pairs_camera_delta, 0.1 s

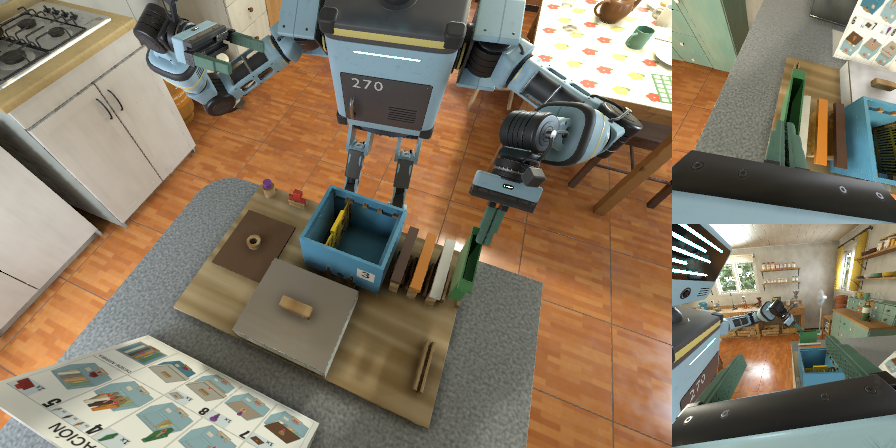R -186 -336 658, 92 36 -17, -38 68 -63, 110. L 290 28 643, -26 93 26, -92 -32 23, 2. Base. Camera 743, -2 -55 -84

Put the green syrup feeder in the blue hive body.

R: position x=+0 y=+0 z=+0 | L: position x=-23 y=-30 z=-28 rotation rx=-0.1 ry=+0.0 rz=+0.0 grip=-2
